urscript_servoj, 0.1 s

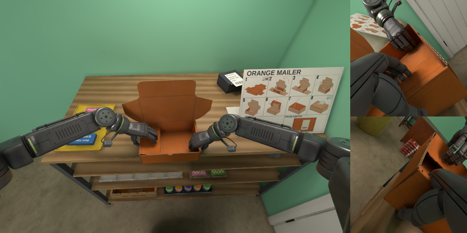R joints 54 45 -83 90 102 -47 -66, 455 -113 15, 1 7 -100, -4 100 7, 3, tips 12 30 104, 17 46 105, 3 46 105, -10 46 102, -24 47 92. L joints 58 45 -82 91 108 -46 -62, 481 99 62, 1 -16 -99, -5 99 -16, 59, tips 13 -4 104, 18 -76 105, 3 -75 105, -10 -75 102, -23 -77 91. Torso joints 804. Base. Head -3 49. Camera 130 -3 631, 65 -3 -76, -5 -100 0
servoj([0.9454, 0.7813, -1.4472, 1.5673, 1.7877, -0.8171, -1.1450]) # right
rq_move(245) # right
set_thumb([0.012, 0.030, 0.104]) # right
set_index([0.017, 0.046, 0.105]) # right
set_middle([0.003, 0.046, 0.105]) # right
set_ring([-0.010, 0.046, 0.102]) # right
set_little([-0.024, 0.047, 0.092]) # right
servoj([1.0173, 0.7853, -1.4228, 1.5802, 1.8822, -0.7987, -1.0735]) # left
rq_move(69) # left
set_thumb([0.013, -0.004, 0.104]) # left
set_index([0.018, -0.076, 0.105]) # left
set_middle([0.003, -0.075, 0.105]) # left
set_ring([-0.010, -0.075, 0.102]) # left
set_little([-0.023, -0.077, 0.091]) # left
set_torso([0.804])
set_base([0.000, 0.000, 0.0000])
set_head([-0.0515, 0.8608])

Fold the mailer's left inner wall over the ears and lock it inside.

servoj([0.9351, 0.7755, -1.4468, 1.5450, 1.8017, -0.8233, -1.1609]) # right
rq_move(255) # right
set_thumb([0.017, 0.063, 0.086]) # right
set_index([0.016, 0.027, 0.095]) # right
set_middle([0.004, 0.038, 0.101]) # right
set_ring([-0.009, 0.041, 0.099]) # right
set_little([-0.023, 0.045, 0.091]) # right
servoj([1.0211, 0.7744, -1.4305, 1.5704, 1.8698, -0.8043, -1.0709]) # left
rq_move(71) # left
set_thumb([0.013, -0.003, 0.104]) # left
set_index([0.018, -0.075, 0.105]) # left
set_ring([-0.011, -0.075, 0.102]) # left
set_base([0.000, 0.000, -0.0001])
